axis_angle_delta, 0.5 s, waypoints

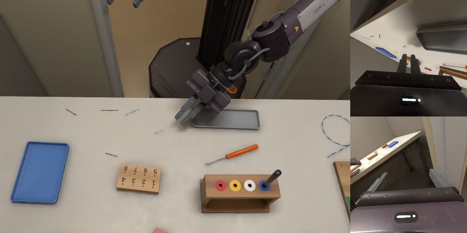R 337 -85 9, 87 45 -20, 37 -86 -34, 110. L 456 408 47, 79 0 -62, -26 91 -34, 10. Camera 714 679 721, -32 -37 -87, -81 59 5

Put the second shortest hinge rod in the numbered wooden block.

right position: 0.0 0.0 0.0; rotation: 0.64 -0.72 -0.26 0.1
left position: -0.1 -0.7 -0.7; rotation: 0.61 -0.13 -0.78 31.4
